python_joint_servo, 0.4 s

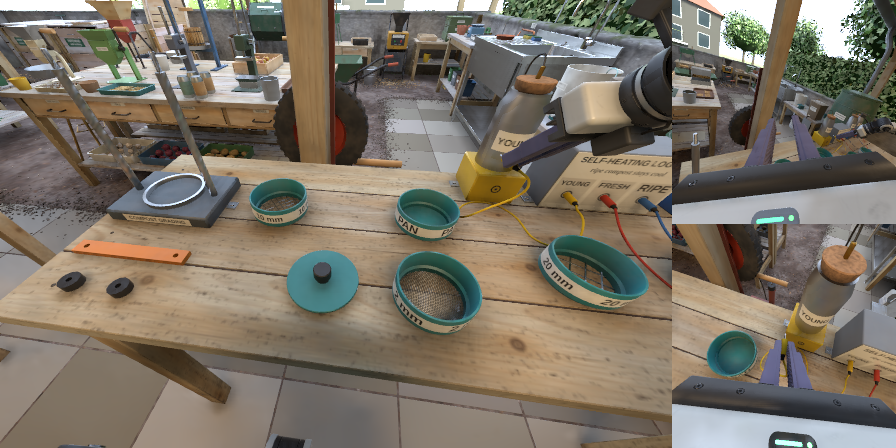R joints 139 58 -123 111 -89 59 41, 560 -261 1011, 63 13 -76, 20 -98 0, 11. L joints 169 102 -113 105 123 -66 -173, 424 395 1247, 80 -59 -10, -51 -76 41, 30. Torso joints 244. Base. Camera 151 9 1217, 71 8 -70, 11 -99 0
right.servo_j([2.418, 1.019, -2.146, 1.935, -1.558, 1.026, 0.708])
right.gripper.move(0.011)
left.servo_j([2.944, 1.772, -1.977, 1.830, 2.153, -1.149, -3.016])
left.gripper.move(0.030)
torso.move(0.244)
base.move(0.000, 0.000, 0.000)

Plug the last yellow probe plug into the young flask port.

right.servo_j([2.291, 1.072, -2.150, 2.007, -1.818, 1.070, 0.998])
right.gripper.move(0.000)
left.servo_j([2.945, 1.772, -1.976, 1.830, 2.152, -1.150, -3.014])
